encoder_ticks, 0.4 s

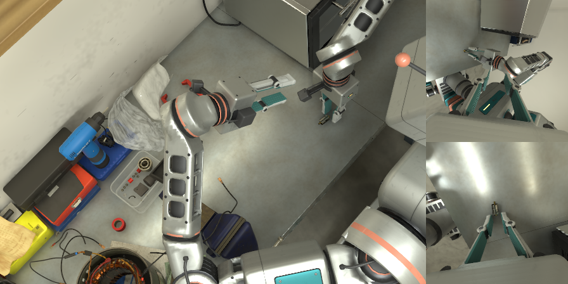R joints 125 11 -105 112 -94 83 -13, 422 9 20, 1 5 -100, 99 -11 0, 24. L joints 106 54 -58 105 -69 97 -153, 451 148 307, -15 -80 -58, -7 -57 82, 40. Torso joints 206. Camera 14 547 1387, 39 -18 -90, -71 -68 -17
3474,2176,859,3322,981,2993,1903,24,3251,2664,1392,3241,1261,3154,309,40,206

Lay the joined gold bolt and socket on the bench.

3515,2193,875,3320,1020,3018,1870,24,3252,2664,1392,3241,1261,3154,310,40,206
